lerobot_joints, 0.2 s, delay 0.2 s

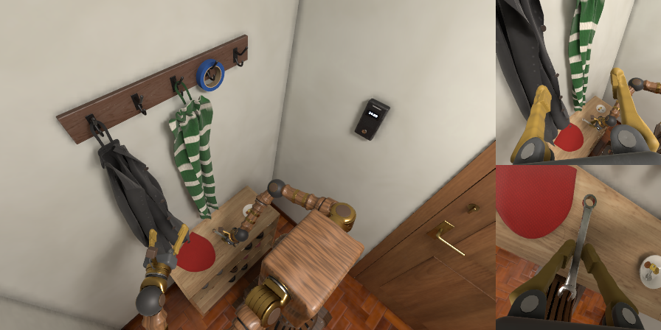R joints 82 -5 52 86 43 55 105, 462 77 747, 51 13 -85, 25 -97 0, 12. L joints 158 93 72 114 129 54 5, 389 337 1372, 71 -69 -13, -64 -71 29, 100. Torso joints 409. Camera -28 393 2155, 44 -44 -79, -69 -72 1
{"right_j1.pos": 82.0, "right_j2.pos": -4.9, "right_j3.pos": 52.2, "right_j4.pos": 85.5, "right_j5.pos": 42.9, "right_j6.pos": 54.7, "right_j7.pos": 105.3, "right_grip.pos": 12, "left_j1.pos": 157.7, "left_j2.pos": 93.4, "left_j3.pos": 72.0, "left_j4.pos": 114.3, "left_j5.pos": 128.6, "left_j6.pos": 53.8, "left_j7.pos": 4.8, "left_grip.pos": 100, "t1.pos": 408.7}

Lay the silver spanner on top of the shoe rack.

{"right_j1.pos": 73.3, "right_j2.pos": -8.2, "right_j3.pos": 49.3, "right_j4.pos": 69.0, "right_j5.pos": 41.6, "right_j6.pos": 46.4, "right_j7.pos": 100.7, "right_grip.pos": 0, "left_j1.pos": 157.7, "left_j2.pos": 93.4, "left_j3.pos": 72.0, "left_j4.pos": 114.4, "left_j5.pos": 128.6, "left_j6.pos": 53.8, "left_j7.pos": 4.8, "left_grip.pos": 100, "t1.pos": 408.6}
